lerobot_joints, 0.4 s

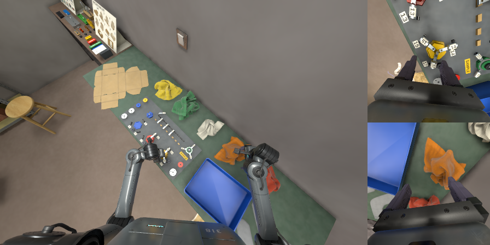R joints -19 15 -2 125 43 -110 56, 299 -330 203, 0 0 -100, 100 0 0, 94. L joints -16 -1 1 106 -69 -91 -95, 291 172 93, 0 0 -100, 30 -96 0, 60. Torso joints 621. Base. Camera 216 4 928, 36 2 -93, 7 -100 0
{"right_j1.pos": -19.3, "right_j2.pos": 15.0, "right_j3.pos": -2.0, "right_j4.pos": 125.3, "right_j5.pos": 42.7, "right_j6.pos": -110.1, "right_j7.pos": 56.2, "right_grip.pos": 100, "left_j1.pos": -15.8, "left_j2.pos": -1.3, "left_j3.pos": 1.0, "left_j4.pos": 106.4, "left_j5.pos": -69.2, "left_j6.pos": -91.1, "left_j7.pos": -94.9, "left_grip.pos": 63, "t1.pos": 621.0, "forward.pos": 0.0, "left.pos": 0.0, "turn_left.pos": 0.0}

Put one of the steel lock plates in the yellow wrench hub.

{"right_j1.pos": -19.3, "right_j2.pos": 15.0, "right_j3.pos": -1.9, "right_j4.pos": 125.3, "right_j5.pos": 42.7, "right_j6.pos": -110.1, "right_j7.pos": 56.2, "right_grip.pos": 100, "left_j1.pos": -19.2, "left_j2.pos": 10.8, "left_j3.pos": -24.3, "left_j4.pos": 111.3, "left_j5.pos": -61.4, "left_j6.pos": -88.4, "left_j7.pos": -74.4, "left_grip.pos": 63, "t1.pos": 621.1, "forward.pos": 0.0, "left.pos": 0.0, "turn_left.pos": 0.0}
